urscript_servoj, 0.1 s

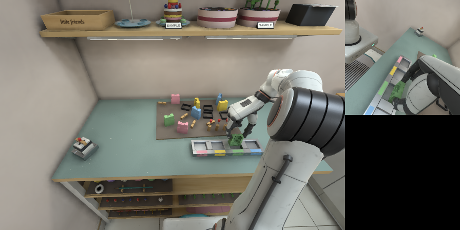R joints 32 21 89 -15 118 -162, 479 -177 85, -15 -5 -99, -1 100 -5, 30, tips 22 31 176, 21 101 178, 9 64 89, -15 61 79, -31 59 72. Torso joints 326. Base. Camera 26 152 621, 75 -2 -66, -3 -100 0
servoj([0.5561, 0.3745, 1.5504, -0.2643, 2.0520, -2.8357])
rq_move(199)
set_thumb([0.022, 0.031, 0.176])
set_index([0.021, 0.101, 0.178])
set_middle([0.009, 0.064, 0.089])
set_ring([-0.015, 0.061, 0.079])
set_little([-0.031, 0.059, 0.072])
set_torso([0.326])
set_base([0.000, 0.000, 0.0000])

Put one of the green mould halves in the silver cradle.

servoj([0.5577, 0.3757, 1.5646, -0.2486, 2.0243, -2.8327])
rq_move(228)
set_thumb([0.023, 0.049, 0.173])
set_index([0.024, 0.084, 0.175])
set_middle([0.009, 0.063, 0.089])
set_ring([-0.015, 0.062, 0.079])
set_little([-0.030, 0.059, 0.073])
set_base([0.000, 0.000, 0.0003])
